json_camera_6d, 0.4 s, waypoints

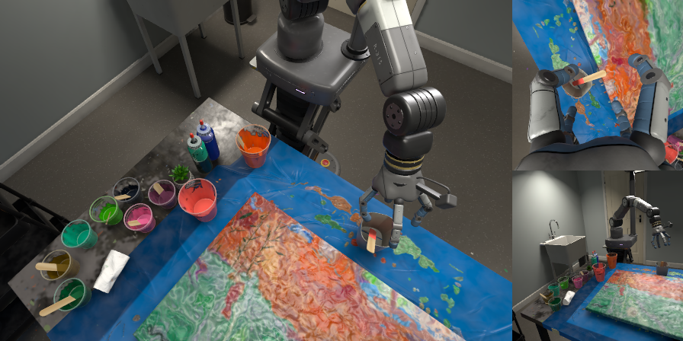R 265 94 601, 11 81 58, -96 -7 27, 72, tips 0 -43 124, 61 0 124, 0 42 124, -61 0 124. Camera 1687, -5 -47 -88
{"arm": {"position": [0.265, 0.094, 0.601], "rotation": [-0.259, 0.588, -0.766, -0.960, -0.068, 0.272], "gripper": 0.072, "thumb": [0.000, -0.043, 0.124], "index": [0.061, 0.000, 0.124], "middle": [0.000, 0.042, 0.124], "ring": [-0.061, 0.000, 0.124]}}

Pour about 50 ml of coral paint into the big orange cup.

{"arm": {"position": [0.172, 0.052, 0.605], "rotation": [-0.451, 0.534, -0.715, -0.891, -0.218, 0.399], "gripper": 0.126, "thumb": [0.000, -0.073, 0.124], "index": [0.072, 0.000, 0.123], "middle": [0.000, 0.073, 0.123], "ring": [-0.072, 0.000, 0.123]}}
